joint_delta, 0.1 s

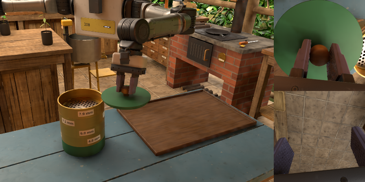R joints 82 60 -72 101 88 -101 -122, 520 -364 261, 2 1 -100, -32 -95 -2, 94. L joints 95 50 -93 69 -94 76 22, 675 426 256, 30 2 -95, 5 -100 0, 29. Torso joints 378. Base. Camera 1329 708 589, -84 -32 -43, -37 93 4

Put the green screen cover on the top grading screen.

R495501500501497504500500 L496490501525490500536471 T504 B500500500
